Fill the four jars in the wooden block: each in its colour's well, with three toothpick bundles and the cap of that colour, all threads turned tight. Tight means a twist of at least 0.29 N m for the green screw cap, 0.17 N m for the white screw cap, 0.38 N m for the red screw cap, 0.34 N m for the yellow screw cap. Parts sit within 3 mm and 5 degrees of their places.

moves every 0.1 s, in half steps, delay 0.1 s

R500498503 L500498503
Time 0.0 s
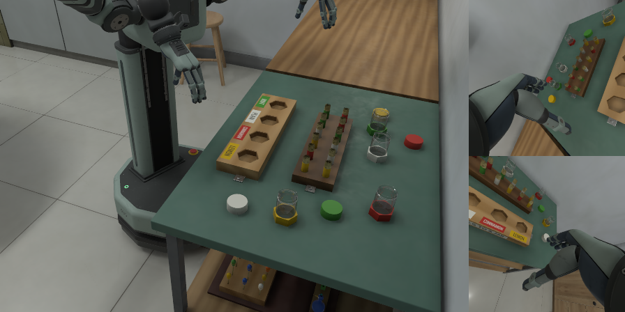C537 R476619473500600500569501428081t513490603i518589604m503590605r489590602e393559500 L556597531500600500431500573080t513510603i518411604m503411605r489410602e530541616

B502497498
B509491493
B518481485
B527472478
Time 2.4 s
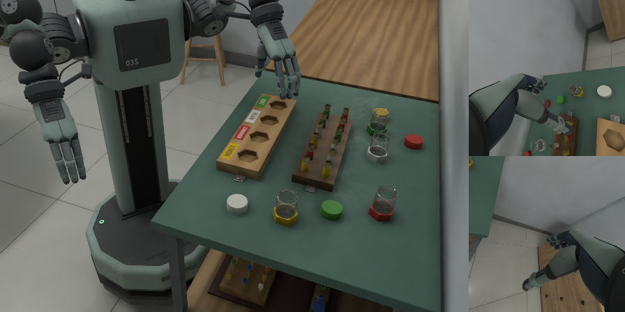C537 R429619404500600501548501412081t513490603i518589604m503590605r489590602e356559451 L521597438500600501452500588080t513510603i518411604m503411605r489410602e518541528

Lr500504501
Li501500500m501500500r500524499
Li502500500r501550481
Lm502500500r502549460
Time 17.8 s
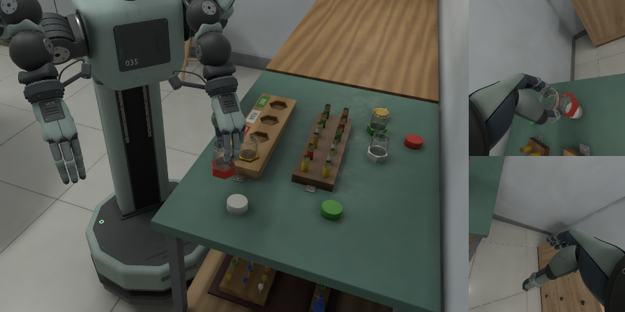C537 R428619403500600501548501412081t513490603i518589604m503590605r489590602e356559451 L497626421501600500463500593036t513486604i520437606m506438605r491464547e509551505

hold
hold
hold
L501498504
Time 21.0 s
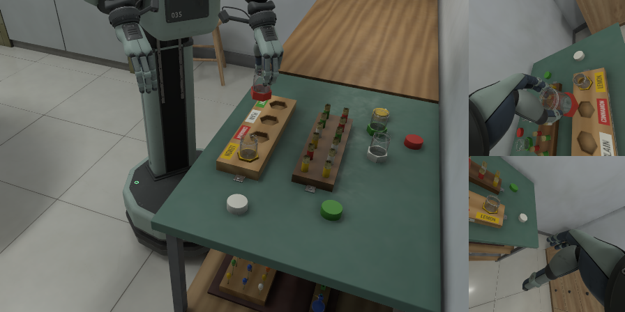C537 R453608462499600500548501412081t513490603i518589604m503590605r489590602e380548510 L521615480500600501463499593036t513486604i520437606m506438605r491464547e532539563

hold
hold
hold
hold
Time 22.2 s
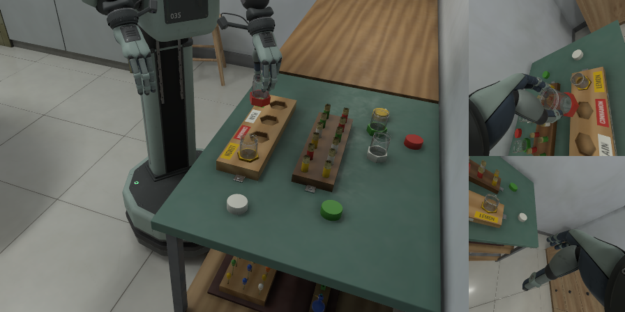C537 R452608462500600500548501412081t513490603i518589604m503590605r489590602e380548510 L521621479501600501463499593036t513486604i520437606m506438605r491464547e533542560

L503598500
L503594500
L502570503498500501500
L501544504
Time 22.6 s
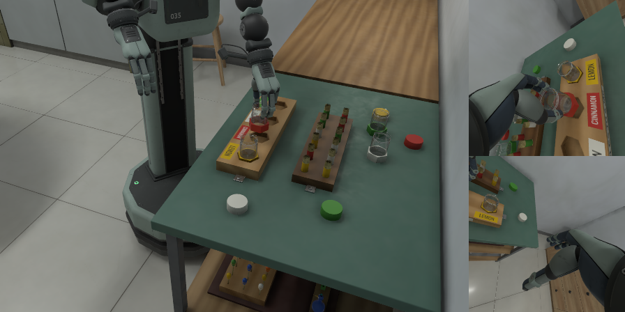C537 R452608461500600501548501412081t513490603i518589604m503590605r489590602e380548510 L522640479500600501463499593036t513486604i520437606m506438605r491464547e534551554

L501518504
L500504503
hold
hold
hold
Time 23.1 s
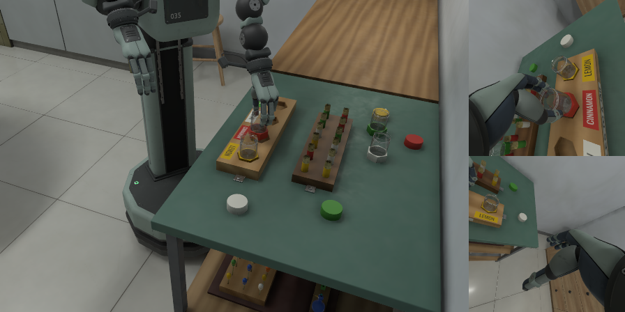C537 R452608462500600501548501412081t513490603i518589604m503590605r489590602e380548510 L521643479500600501463499593036t513486604i520437606m506438605r491464547e535552553

hold
L503498500t503477495m499512496
hold
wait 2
L504500502499498496500
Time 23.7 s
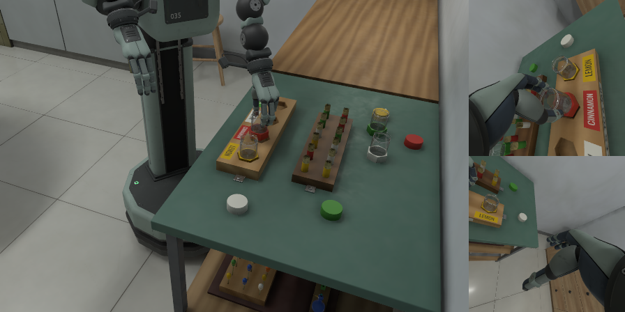C537 R452608462500600501548501412081t513490603i518589604m503590605r489590602e380548510 L522643479500600501463499593036t514487605i520437606m505439605r491464547e535552553

L507500502498498494500
L505502504499498496500
L502506503
L501510504
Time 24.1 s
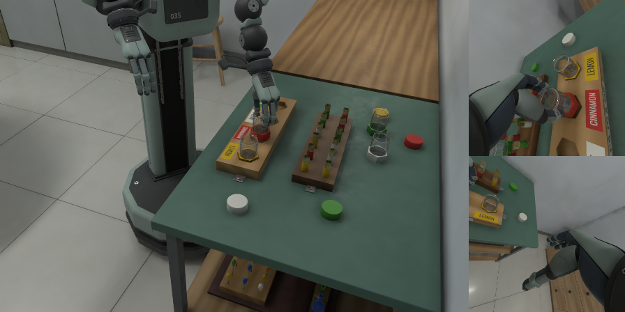C537 R452608462500600501548501412081t513490603i518589604m503590605r489590602e380548510 L523643479503600500462501593036t514487605i520437606m505439605r491464547e533553552

L500512503
L500516503t501477495m500511496
L500522503
L501524502
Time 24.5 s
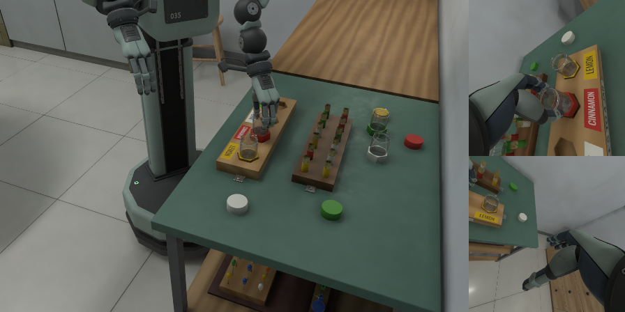C537 R452608462500600500548500412081t513490603i518589604m503590605r489590602e380548510 L522645479503600500462502592036t514488605i520437605m505440604r491464547e533554551

L501524502t500476495m500509498
L501520502
hold
hold
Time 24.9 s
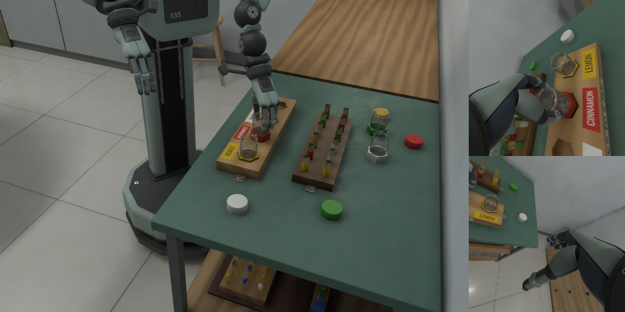C537 R452608462500600500548501412081t513490603i518589604m503590605r489590602e380548509 L523647479503600500462502592036t513488605i520438605m505440604r491464547e533555550

L501500504
L499486506
L500476503
L500466503
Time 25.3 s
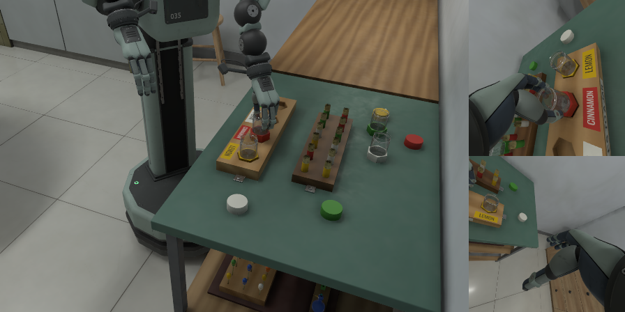C537 R452608461500600501548501412081t513490603i518589604m503590605r489590602e380548510 L523645479503600501462500592036t512487605i520437606m505439605r491464547e533553551

L499474506
hold
hold
hold
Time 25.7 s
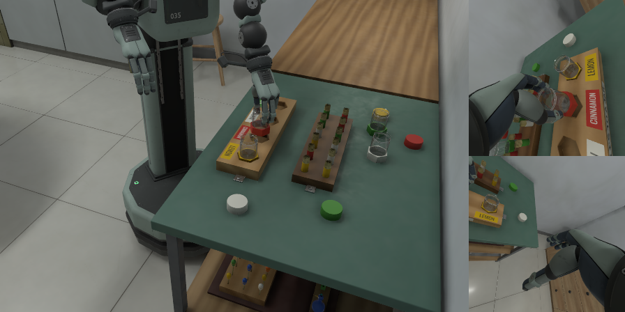C537 R452608462500600500548501412081t513490603i518589604m503590605r489590602e380548510 L522642479503600500462501593036t512487605i520437606m505439605r491464547e533551553

hold
hold
L500512503502498499500
L498524501503496498500
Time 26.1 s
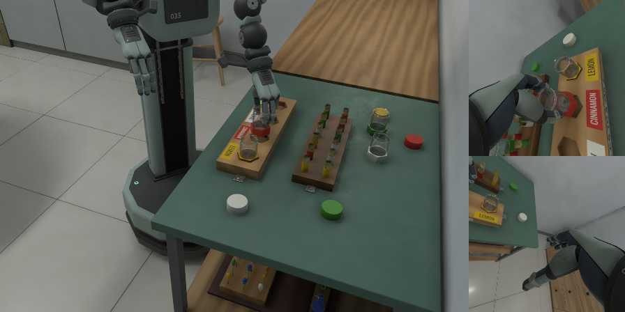C537 R452608462500600501548501412081t513490603i518589604m503590605r489590602e380548510 L522643479503600501462500592036t512487605i520437606m505439605r491464547e533552552

L498526501503498498500
L500518503e502520489
L500516503
L501516504
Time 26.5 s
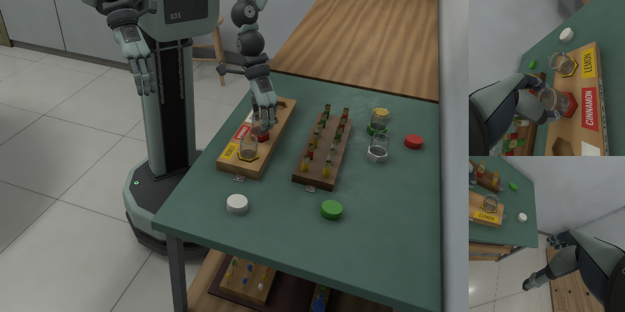C537 R452608462500600501548501412081t513490603i518589604m503590605r489590602e380548510 L522648479504600503461499592036t512487605i520437606m505439605r491464547e532555550

L502514503
L501510502t503476494i498511497
hold
L500502503
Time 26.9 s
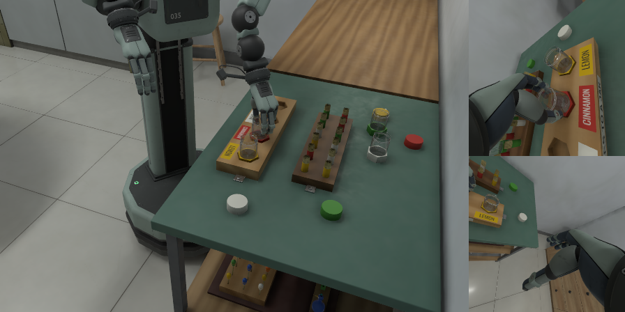C537 R452608462500600501548501412081t513490603i518589604m503590605r489590602e380548510 L522650479505600503461499592036t512487605i520437605m505439605r491464547e532557549

hold
hold
hold
Lt501484497i499508499m501507498
hold
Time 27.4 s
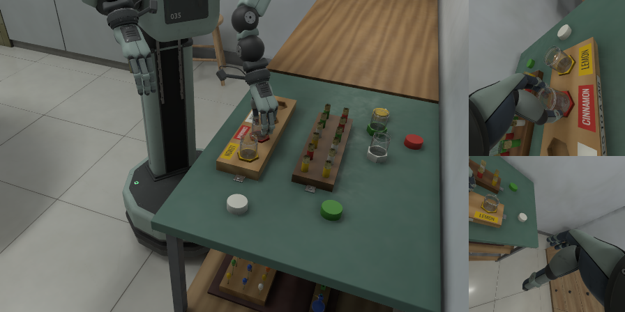C537 R452608462500600501548501412081t513490603i518589604m503590605r489590602e380548510 L522650479504600503461499592036t513487604i520437605m505439605r491464547e532557549

hold
Lm500507498
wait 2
L498498504t501492499i499504499m500504499
L498496504t500501500i500501500m500501500
Li500499500m500499500
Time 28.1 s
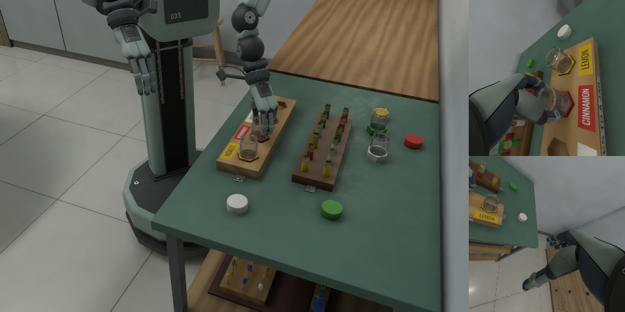C537 R452608462500600501548501412081t513490603i518589604m503590605r489590602e380548510 L522650479504600503461499592037t512487604i520436605m506438605r491464547e532557549

hold
Lt501500500i500499500m500499500
L501496502t500501500i500499500m500499500
L501478502t500505500i500495500m500495500
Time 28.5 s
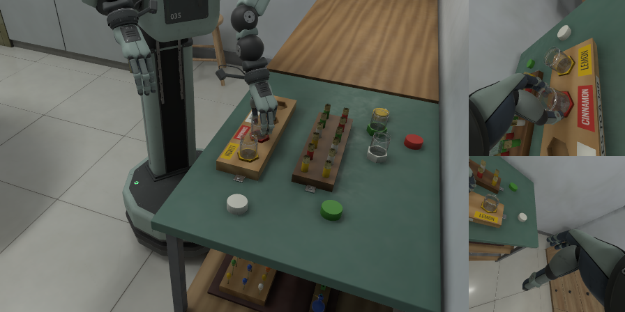C537 R452608462500600501548501412081t513490603i518589604m503590605r489590602e380548510 L522650479504600503461499592041t513489604i520435605m506436605r491464547e532557549

L501458502t500507500i500492500m500490500r500501504
L502444503t500509500i500490500m500488500r500502505
L510446503t500505500m500492500r500502506
L536462498501496502500r500501504
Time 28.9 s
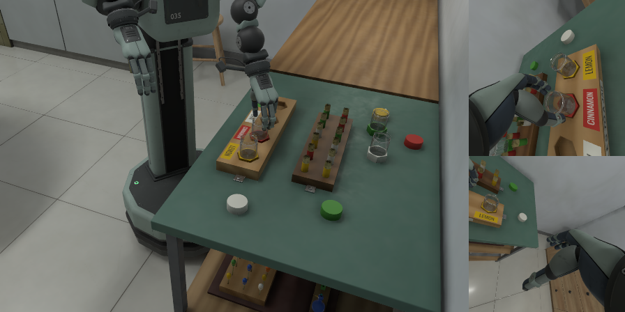C537 R452608462500600501548501412081t513490603i518589604m503590605r489590602e380548510 L522641479505600502461500592059t512497604i520425606m506425605r491466551e532551553

L568484492501492502500r500500503
L602498487498490501500
L625502485498488501500
L634500486497488502500
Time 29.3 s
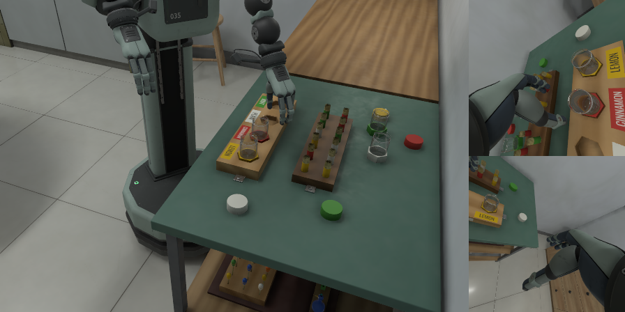C537 R452608462500600501548501412081t513490603i518589604m503590605r489590602e380548510 L538638477503600503456499590062t512498604i520423606m506424605r491466555e540553555

L633498484497488502500
L633498484498486501500
L633498484498486501500
L633498484498486501500
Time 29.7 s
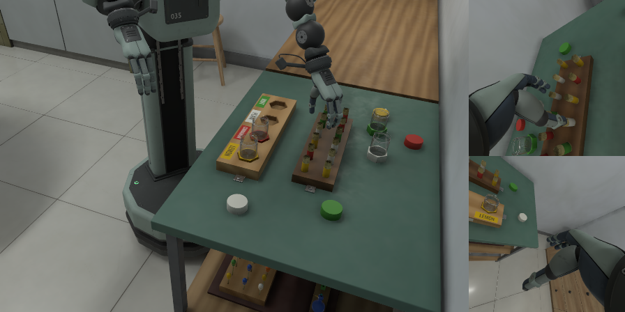C537 R452608462500600500548501412081t513490603i518589604m503590605r489590602e379548510 L566638473501600502447499585062t512498604i520423606m506424605r491466555e548560556

L630498484498488501500
L618500485498488501500
L602504490497490500500
L565516494497494500500
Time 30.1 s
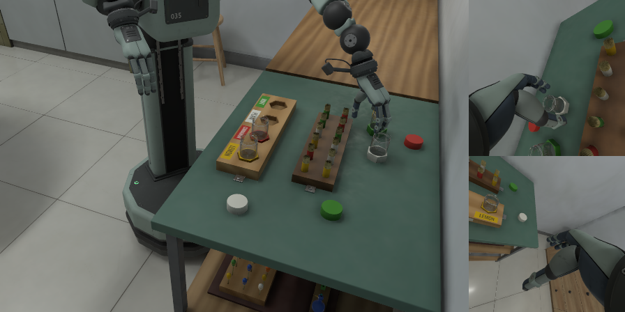C537 R452608462500600500548501412081t513490603i518589604m503590605r489590602e379548510 L592639469500600502440498580062t512498604i520423606m506424605r491466555e549574551

L529526499
L507520502
L501506504
hold
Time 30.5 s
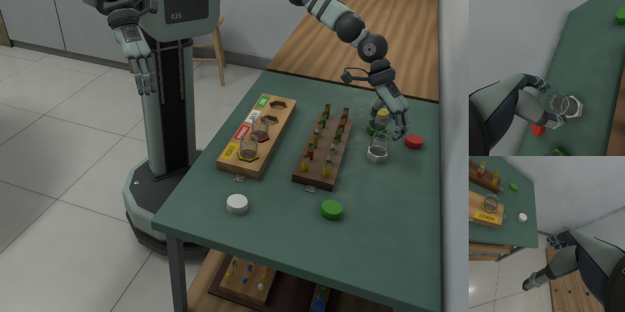C537 R452608462500600501548501412081t513490603i518589604m503590605r489590602e379548510 L599643468500600501439499579062t512498604i520423606m506424605r491466555e549581549

hold
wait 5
L499508508500498500500t500496500i500502500m500503500
L499520508t500494500i500504500m500505500
L499528508i500504500
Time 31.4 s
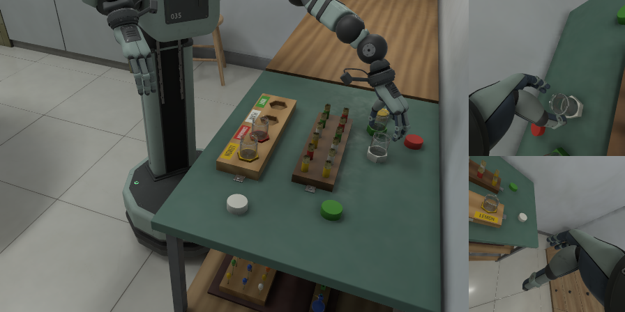C537 R452608462500600501548501412081t513490603i518589604m503590605r489590602e379548510 L598644469500600501438499578058t512496604i520424606m506425605r491466555e549582549

L499528506t500495500i500504500m500505500
L499524506t500495500i500504500m500505500
L498518504t500495500i500504500m500505500
L498512504t500496500i500504500m500505500
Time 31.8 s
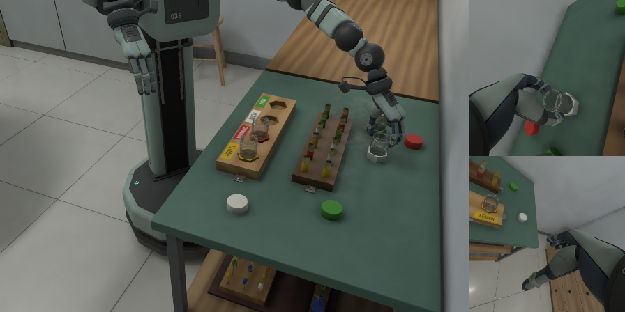C537 R452608462500600501548501412081t513490603i518589604m503590605r489590602e379548510 L599650469500600501438499578046t513490604i520430606m506432605r491466555e549585549

L498508504t500496500i500505500m500505500
L498504504t500496500i500505500m500505500
Lt500501500i500505500m499500500
L498502507t500497500i500502500m500502500
